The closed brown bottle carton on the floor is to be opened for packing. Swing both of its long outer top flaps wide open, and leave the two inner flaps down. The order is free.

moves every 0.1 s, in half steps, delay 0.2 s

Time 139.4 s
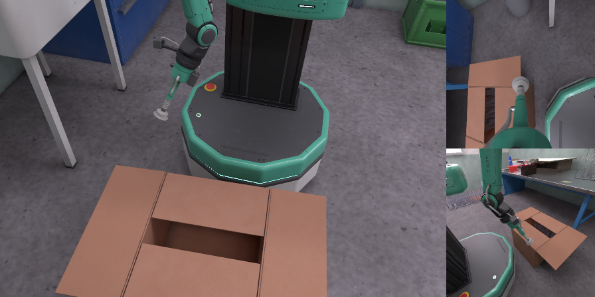C548 R459686447455585472512537592040e483550461

done
